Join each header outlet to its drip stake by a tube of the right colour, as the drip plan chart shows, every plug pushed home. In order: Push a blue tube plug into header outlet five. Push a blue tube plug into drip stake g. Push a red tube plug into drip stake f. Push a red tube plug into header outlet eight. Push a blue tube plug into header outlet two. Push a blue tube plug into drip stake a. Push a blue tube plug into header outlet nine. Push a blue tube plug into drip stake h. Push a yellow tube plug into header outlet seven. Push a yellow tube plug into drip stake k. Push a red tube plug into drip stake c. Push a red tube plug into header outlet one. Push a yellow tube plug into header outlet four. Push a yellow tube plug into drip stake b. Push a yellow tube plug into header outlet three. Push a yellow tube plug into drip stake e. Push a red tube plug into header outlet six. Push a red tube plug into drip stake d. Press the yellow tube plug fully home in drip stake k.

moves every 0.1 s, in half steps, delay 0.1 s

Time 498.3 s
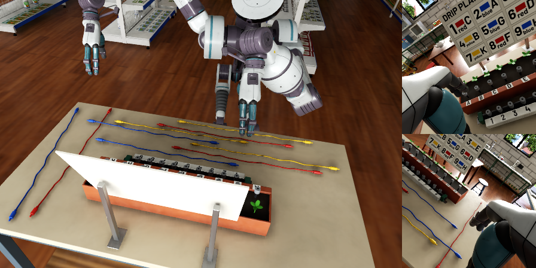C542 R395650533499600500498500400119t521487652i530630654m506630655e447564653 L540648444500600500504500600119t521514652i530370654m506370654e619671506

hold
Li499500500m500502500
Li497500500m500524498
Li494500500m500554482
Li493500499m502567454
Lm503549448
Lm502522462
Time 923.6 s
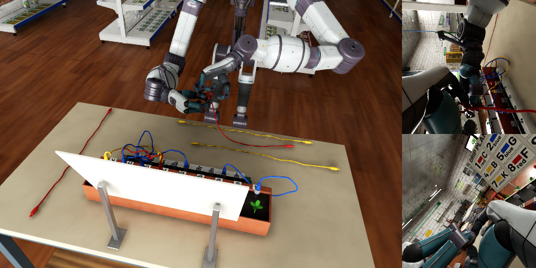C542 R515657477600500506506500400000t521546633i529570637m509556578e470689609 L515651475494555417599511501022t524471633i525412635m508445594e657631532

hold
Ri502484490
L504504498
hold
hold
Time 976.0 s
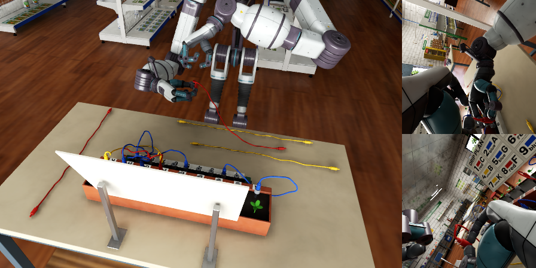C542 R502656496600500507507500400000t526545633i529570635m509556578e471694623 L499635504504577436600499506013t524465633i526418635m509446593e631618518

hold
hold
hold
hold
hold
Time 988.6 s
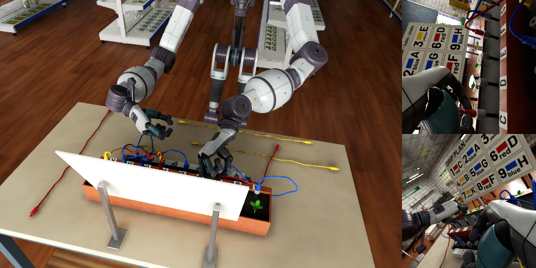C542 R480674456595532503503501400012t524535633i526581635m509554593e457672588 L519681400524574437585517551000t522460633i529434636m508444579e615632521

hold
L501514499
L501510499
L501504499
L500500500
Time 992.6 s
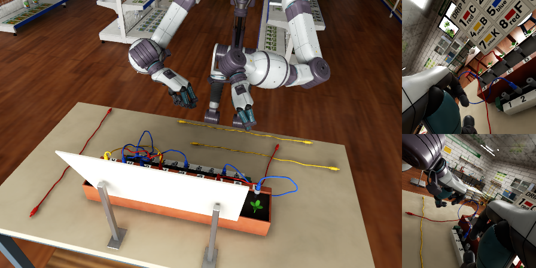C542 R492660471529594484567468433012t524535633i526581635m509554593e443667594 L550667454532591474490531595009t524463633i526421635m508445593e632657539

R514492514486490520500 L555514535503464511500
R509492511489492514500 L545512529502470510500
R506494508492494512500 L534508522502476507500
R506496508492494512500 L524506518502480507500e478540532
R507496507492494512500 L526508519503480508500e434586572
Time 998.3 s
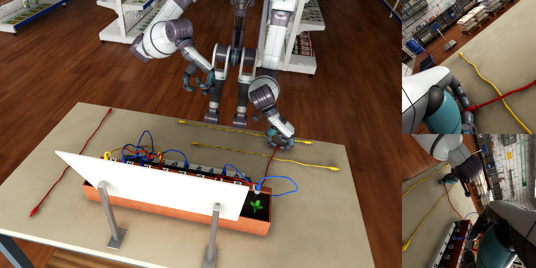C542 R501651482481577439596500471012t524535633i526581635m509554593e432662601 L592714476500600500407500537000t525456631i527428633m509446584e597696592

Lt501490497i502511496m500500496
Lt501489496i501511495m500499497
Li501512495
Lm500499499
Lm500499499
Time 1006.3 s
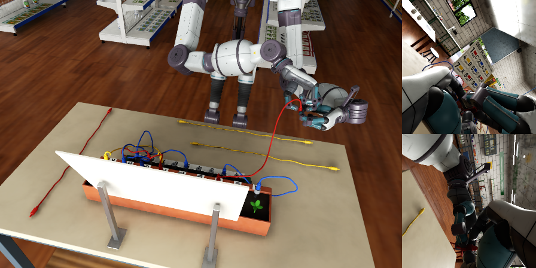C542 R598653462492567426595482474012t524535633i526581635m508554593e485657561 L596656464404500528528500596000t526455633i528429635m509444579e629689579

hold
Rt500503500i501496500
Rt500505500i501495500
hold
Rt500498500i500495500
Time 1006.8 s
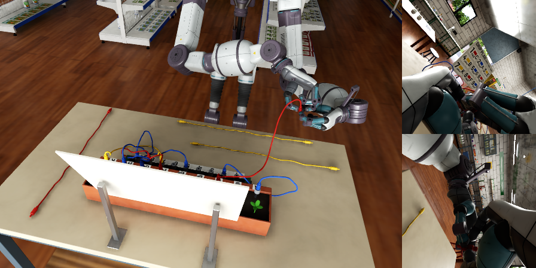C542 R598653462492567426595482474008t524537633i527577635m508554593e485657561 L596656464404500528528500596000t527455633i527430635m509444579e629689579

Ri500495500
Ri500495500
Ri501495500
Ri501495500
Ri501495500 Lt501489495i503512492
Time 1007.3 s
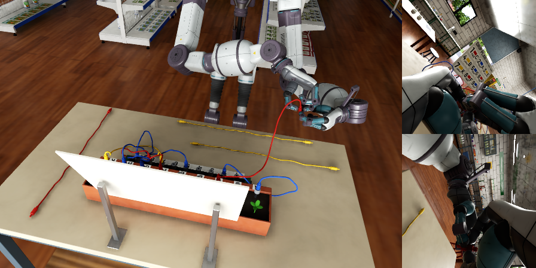C542 R598653462492567426595482474007t524535633i527570636m508554593e485657561 L596656464404500528528500596000t527455633i527430635m509444579e629689579

Ri500499500m500500499
Rt500505499i500496498m501500498
Rt500502500i500498500m501500500
Rt499500500i501495499
Rt500503499i500498499
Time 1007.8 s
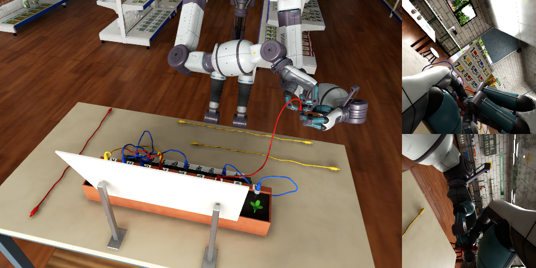C542 R598653462492567426595482474004t524537633i527567636m509554593e485657561 L596656464404500528528500596000t526455633i529430635m509444579e629689579

Rt500510497i501492496m500500497
Rt501516494i502488492m500499496
Rt502517493i503485491
Rt502517493m500500496
Rm500500496
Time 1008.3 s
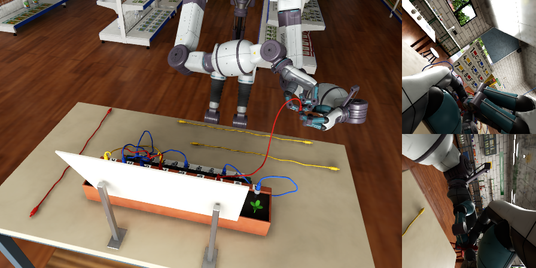C542 R598653462492567426595482474001t524539633i528566635m509554590e485657561 L596656464404500528528500596000t526455633i529430634m509444579e629689579

Rm500500496
Rm500500496
hold
Rm500500496
hold
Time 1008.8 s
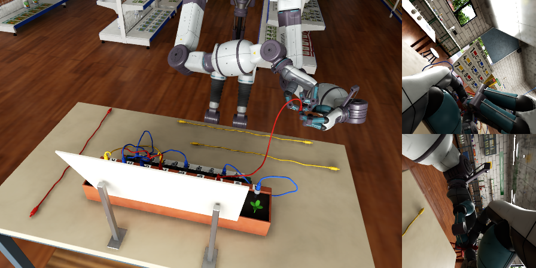C542 R598653462492567426595482474001t524540633i528566635m509555585e485657561 L596656464404500528528500596000t526455633i529430634m509444579e629689579

Ri503485491m500500496
hold
Ri503485491m500500497
hold
hold
hold
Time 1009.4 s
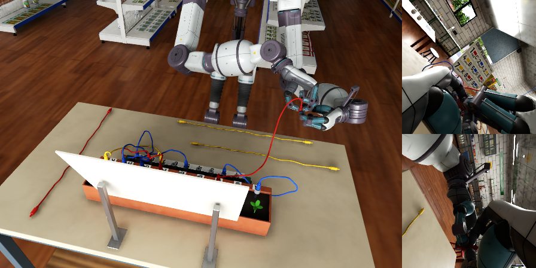C542 R598653462492567426595482474000t524540633i528566635m509555580e485657561 L596656464404500528528500596000t526455633i529430634m509444579e629689579

hold
Lt501492497i500509495
Lt500498499i500503499
Lt500501500i500499500
hold
Lt500501500i500499500
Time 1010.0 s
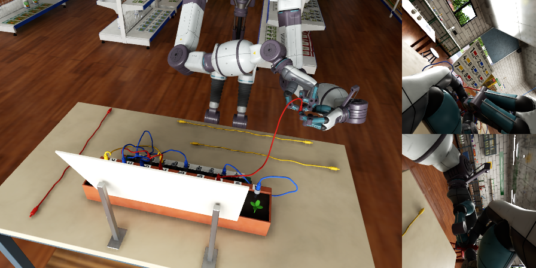C542 R598653462492567426595482474000t523540633i528566635m509555579e485657561 L596656464404500528528500596000t526457633i529429635m509444579e629689579

Li500499500
Lt500503500i500496500
Lt500508499i499491500m500501505
Lt499510500i498491500m500502509
Lt499506500i498494501m500502509
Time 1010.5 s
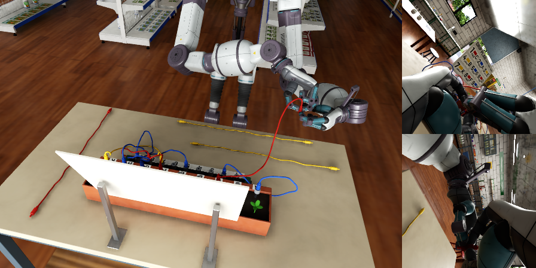C542 R598653462492567426595482474000t523540633i528566635m509555579e485657561 L596656464404500528528500596008t526462633i529422635m509445581e629689579

Lt499501500i498498500m500500507
Lt499499500m500499505
Li499500500m500499504
R499494499500502500500 L504502498m500500503
R493490496 L510502498
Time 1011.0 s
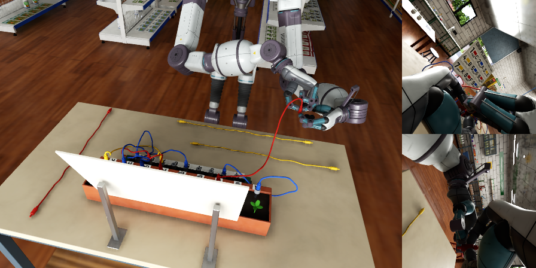C542 R598653462492567426595482474000t523540633i528566635m509555579e485657561 L596656464404500528528500596013t524465633i526418635m509445592e629689579

R480494489500508500500 L518502495
R463506478503514500500 L524504492
R444522469506522500500 L525506491
R428534459506528500500 L527506489499500499500
R421544455507530498500 L521508487498502496500
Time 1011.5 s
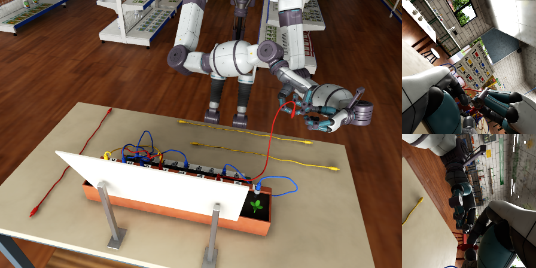C542 R588655456483569429591483462000t523540633i528566635m509555579e484658561 L601657462404500528528500596013t524465633i526418635m509446593e631688578

R418546453507530498500 L515510484497504494500
R418546453506532500500 L508516480496506490500
R418548453506532500500 L504520476495508487500
R420548454506532500500 L499520475494508486500
R420546454506532500500 L498522473493508485500
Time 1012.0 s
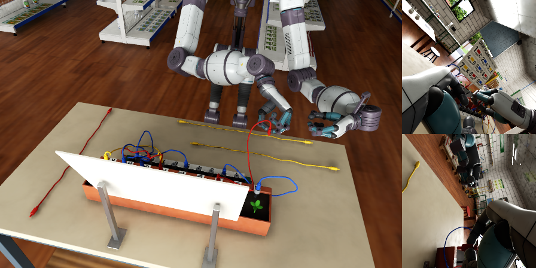C542 R566667444466573441576485437000t523540633i528566635m509555579e484662565 L604662457406508533534501594013t524465633i526418635m509446593e636684572

R421546455506530500500 L497522475493508485500
R427546455506526500500e503494494 L497522475494510486500
R440546459504522501500 L498522473493510485500
R454544464501516501500 L498522473494508483500
R470544471 L498522473494508483500
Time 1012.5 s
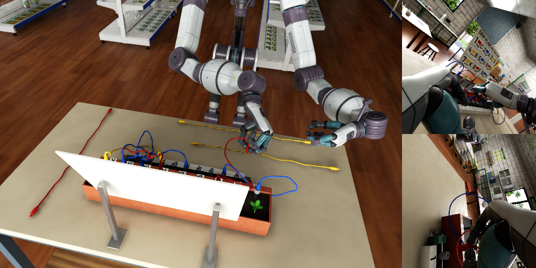C542 R546680433454576455559488420000t523540633i528566635m509555579e485661564 L604668451411523540542502591013t524465633i526418635m509446593e640676562

R481542476500502500500 L498520476493508485500
R487536476 L497518475493508485500
R488530475 L497520475493508485500
R489520471 L497520475494508486500
R492512473 L497520477495508487500
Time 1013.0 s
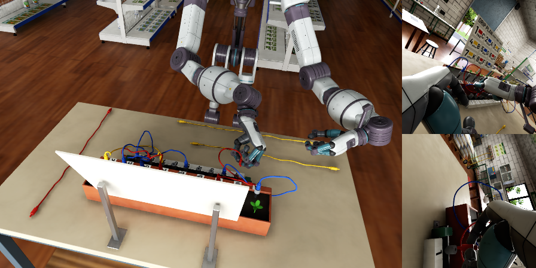C542 R542690426453576456557489418000t523540633i528566635m509555579e487661564 L603674444419537546549501587013t524465633i526418635m509446593e642667552

R495506479 L498514484496506490500
R498504487 L500508492496502493500
hold
L500500500
hold
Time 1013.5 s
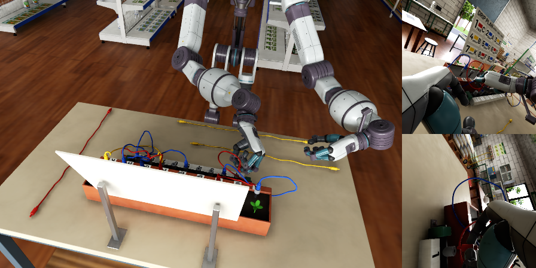C542 R541691422453576456557489419000t523540633i528566635m509555579e489659561 L603677441423543547552500585013t524465633i526418635m509446593e642662547

hold
hold
hold
R499504501496500504500
R499510501493500507500
R497514500493500507500
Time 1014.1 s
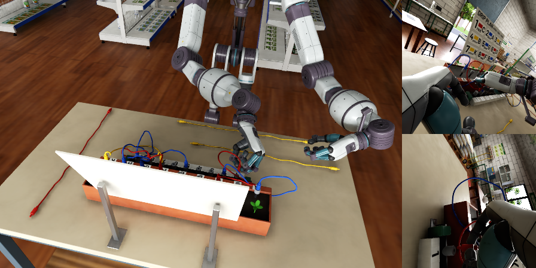C542 R541691422451575455557488419000t523540633i528566635m509555579e489659562 L603677441423543547552500585013t524465633i526418635m509446593e642662547

R496510496493500507500
R493506493
R493504490
R493500487
R493500487
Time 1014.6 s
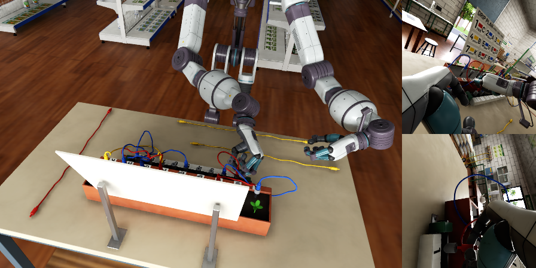C542 R539693420448571452558487419000t523540633i528566635m509555579e489660563 L603677441423543547552500585013t524465633i526418635m509446593e642663547

R493500490
R496498493
R500496500
R504496507
R506498511
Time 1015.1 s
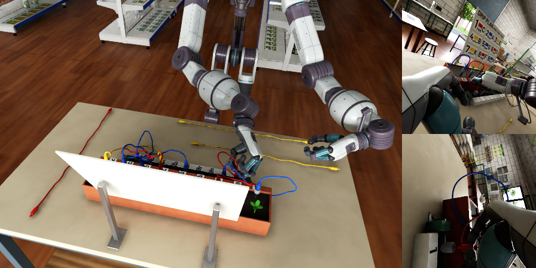C542 R538693419448571452558487419000t523540633i528566635m509555579e490659561 L603677441423543547552500585013t524465633i526418635m509446593e642663547

R506498511
hold
hold
hold
R507500501
R513500501
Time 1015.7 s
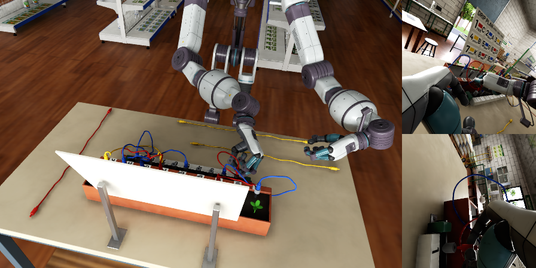C542 R539692420448571452558487419000t523540633i528566635m509555579e489660562 L603677441423543547552500585013t524465633i526418635m509446593e642663547

R518500501
R518502501500502503500
R513508501
R506512500
R500514497
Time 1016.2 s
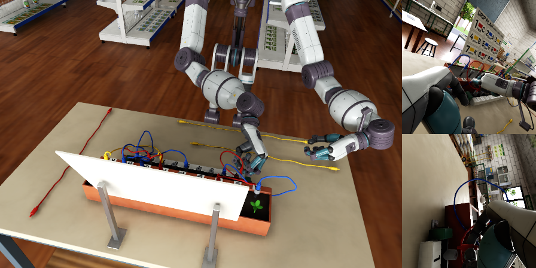C542 R543693421447570452557488419000t523540633i528566635m509555579e493660562 L603677441423543547552500585013t524465633i526418635m509446593e642662547

R498510493
R496506490
R494502489
R493500487
R493496487
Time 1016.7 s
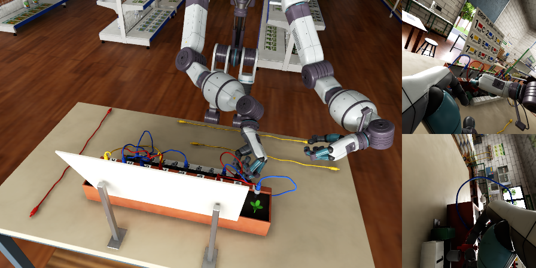C542 R542695419447570453557488419000t523540633i528566635m509555579e494660561 L603677441423543547552500585013t524465633i526418635m509446593e642663547

R493492487
R493490490e493486490
R494488492
R493488493
R496496496
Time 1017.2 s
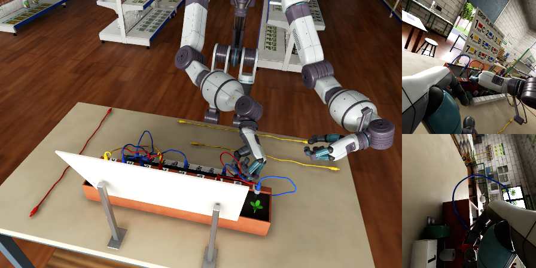C542 R540693416447570452557488419000t523540633i528566635m509555579e493657559 L603677441423543547552500585013t524465633i526418635m509446593e642662547

R497498497
R499498499
R499498501
R497500509
R498502514
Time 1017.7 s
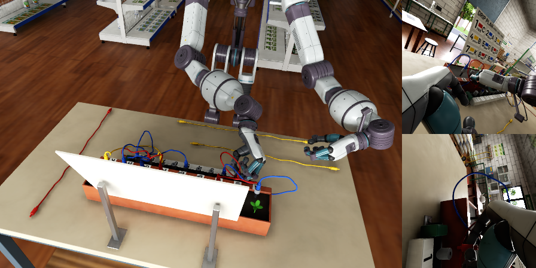C542 R540692415447570453557488419000t523540633i528566635m509555579e493656559 L603677441423543547552500585013t524465633i526418635m509446593e642662547

R498504517
R498502517
R498502514
R499502510
R500502506
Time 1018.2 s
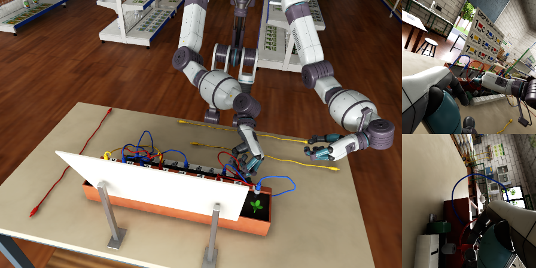C542 R539693420447570452557488419000t523540633i528566635m509555579e490659562 L603677441423543547552500585013t524465633i526418635m509446593e642662547

hold
hold
R502500504501500499500
R503498508
R505494515
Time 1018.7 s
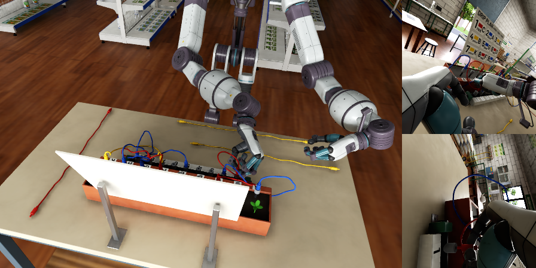C542 R539693421448571453557488419000t523540633i528566635m509555579e490660562 L603677441423543547552500585013t524465633i526418635m509446593e642662547

R505490518501500501500
R505482518503496500500
R505472513503492500500
R500462508501490501500
R499454504500486500500
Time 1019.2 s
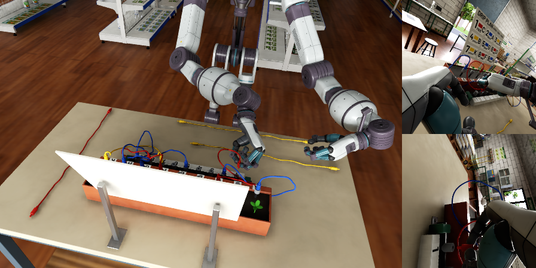C542 R540688425449571452560489421000t523540633i528566635m509555579e486661564 L603677441423543547552500585013t524465633i526418635m509446593e642662547

R499450501500482500500
R496452499500478500500
R493456496501472499500
R490458493501470499500
R490462493501470499500
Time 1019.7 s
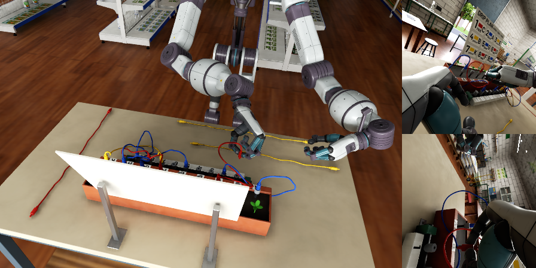C542 R540676425460571442575490435000t523540633i528566635m509555579e476656562 L603677441423543547552500585013t524465633i526418635m509446593e642662547

R490468493501470499500
R493476493501476499500
R494484494500486497500
R497492497500492497500
hold
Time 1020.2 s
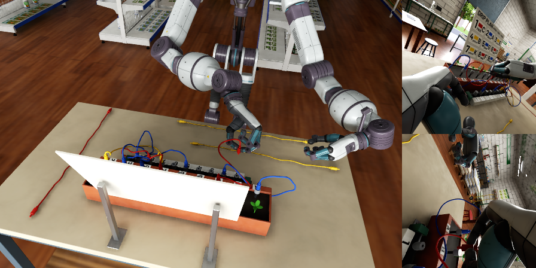C542 R539669423472571436586489451000t523540633i528566635m509555579e466648560 L603677441423543547552500585013t524465633i526418635m509446593e642662547

hold
hold
R500500497500492500500
R500500494500484500500
R497498489500474500500
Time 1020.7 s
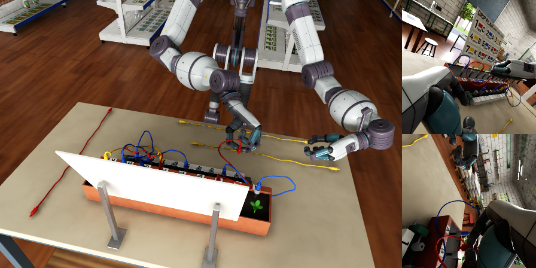C542 R539669422476571434589489455000t523540633i528566635m509555579e465647560 L603677441423543547552500585013t524465633i526418635m509446593e642662547

R495500487501466501500
R494496486500462500500
R497498486501464499500
R497506489501470499500e495472485
R501512493500476497500e504488490
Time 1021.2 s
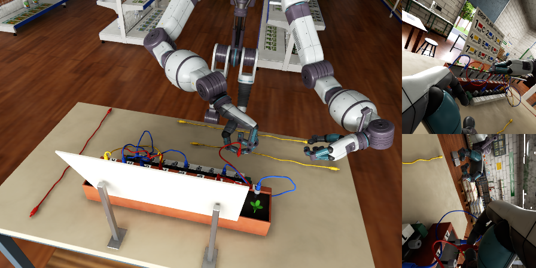C542 R539669419496571430598490483000t523540633i528566635m509555579e459637556 L603677441423543547552500585013t524465633i526418635m509446593e642662547

R501524499500484500500
R503530503500492500500
R504534504501500499500
R506532506500506500500
R506524508500516500500
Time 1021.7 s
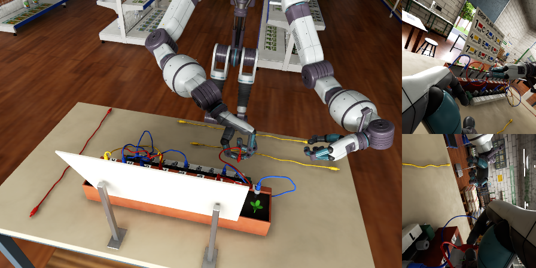C542 R540676419502572430599489492000t523540633i528566635m509555579e461638556 L603677441423543547552500585013t524465633i526418635m509446593e642663547

R506518511500528500500
R504514510500534500500 L500500500
R504510510500536500500
R504512510500538500500
R504514507499540501500
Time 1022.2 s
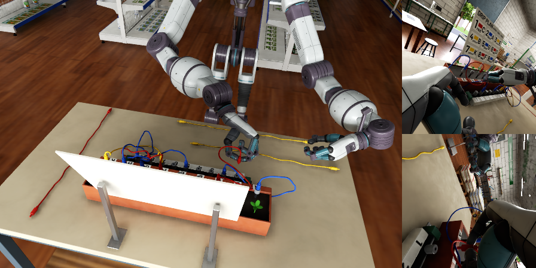C542 R541680422484572433593489466000t523540633i528566635m509555579e462643559 L603677441423543547552500585013t524465633i526418635m509446593e642662547

R506516506499540501500
R502516504499538501500
R502516504499538501500
R503516503500538503500
R503518503500538503500
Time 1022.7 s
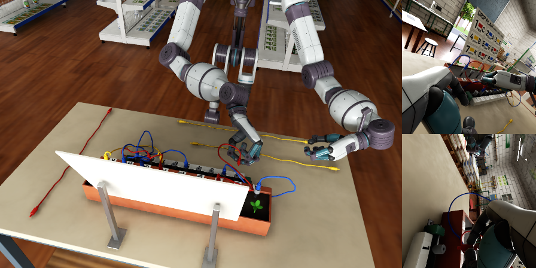C542 R540684423462572442576489436000t523540633i528566635m509555579e474656563 L603677441423543547552500585013t524465633i526418635m509446593e642662547

R501520501499534501500
R499522499499526501500
R498524496500520503500
R498518490500512503500
R494512486499506501500
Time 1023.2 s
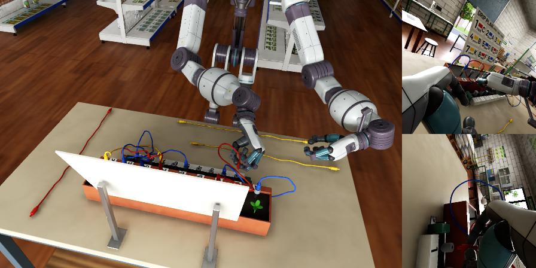C542 R540690423449572453558489419000t523540633i528566635m509555579e488661563 L603677441423543547552500585013t524465633i526418635m509446593e642662547

R494506486
R496504490
R497502494
hold
hold
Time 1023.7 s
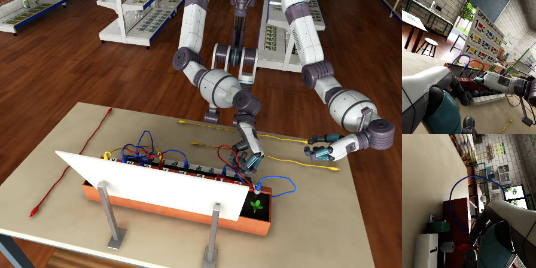C542 R539691421448571454557489419000t523540633i528566635m509555579e490660562 L603677441423543547552500585013t524465633i526418635m509446593e642662547

R500500500
hold
R500504500497500503500
R503506500493500504500
R504508501489500506500
R503506500489500506500
R500508500
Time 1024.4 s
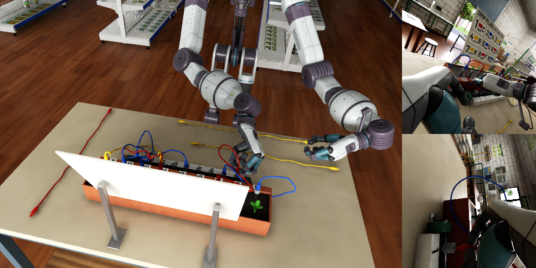C542 R539692421445567450557486419000t523540633i528566635m509555579e491662563 L603677441423543547552500585013t524465633i526418635m509446593e642662547

R500508500497500500500
R500510500
R500510500
R500508500
R500506500
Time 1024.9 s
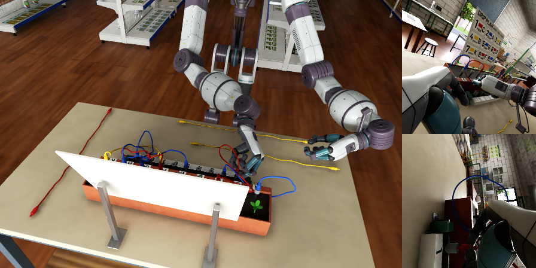C542 R539694420445566448557485419000t523540633i528566635m509555579e491663565 L603677441423543547552500585013t524465633i526418635m509446593e642662547

R500506500
hold
hold
hold
R499506499
R497510500497500500500
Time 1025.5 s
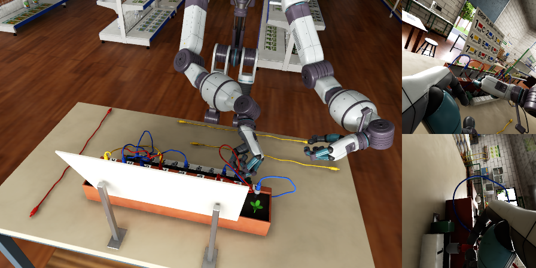C542 R539694421445566448557485420000t522540633i528566635m509555579e491663565 L603677441423543547552500585013t524465633i526418635m509446593e642662547

R497512500
R497514500
R497516497
R496520499
R496522499
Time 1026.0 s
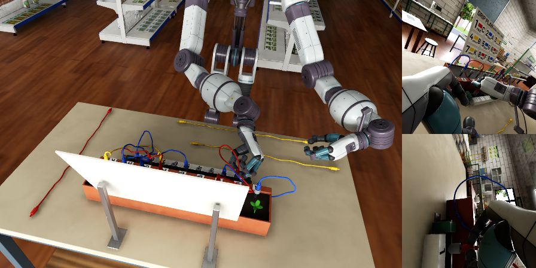C542 R539696421445565447557483420000t521540633i528566635m509555579e492664565 L603677441423543547552500585013t524465633i526418635m509446593e642662547

R494524497
R496518499
R497512500
R497508500
R497502500
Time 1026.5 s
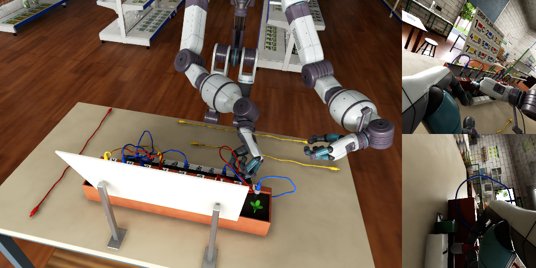C542 R539697420445565447557483420000t521540633i528566635m509555579e492664566 L603677441423543547552500585013t524465633i526418635m509446593e642662547

R497498500
R499496501
R499496501
R499496501
hold
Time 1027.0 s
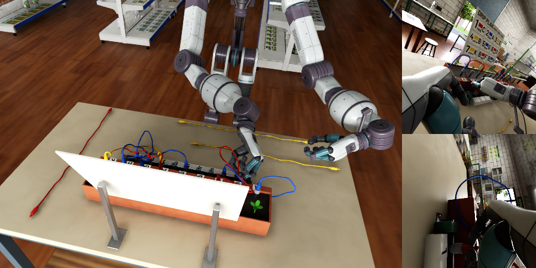C542 R539696420445565448557484420000t522540633i528565635m509555579e492664566 L603677441423543547552500585013t524465633i526418635m509446593e642663547

hold
R500498500
hold
hold
hold
hold
